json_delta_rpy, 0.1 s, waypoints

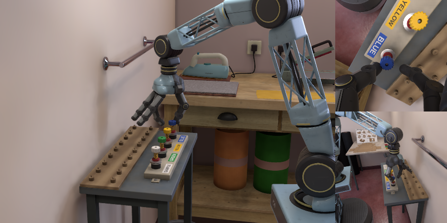R 519 -367 83, 0 0 -100, 93 37 0, 35, tips 0 -31 177, 30 122 160, 0 28 178, -30 124 157. Camera 494 1294 607, 2 -96 -28, -100 -2 0

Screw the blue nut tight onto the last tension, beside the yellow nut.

{"arm": {"position": {"x": -9.4, "y": 9.0, "z": 0.1}, "rotation": {"roll": 0.0, "pitch": -0.1, "yaw": -0.4}, "grip": 0.25, "thumb": {"thumb_x": 0.0, "thumb_y": -2.9, "thumb_z": 0.3}, "index": {"index_x": 0.0, "index_y": 3.1, "index_z": -2.8}, "middle": {"middle_x": 0.0, "middle_y": -0.4, "middle_z": -0.2}, "ring": {"ring_x": 0.0, "ring_y": -0.7, "ring_z": 0.8}}}
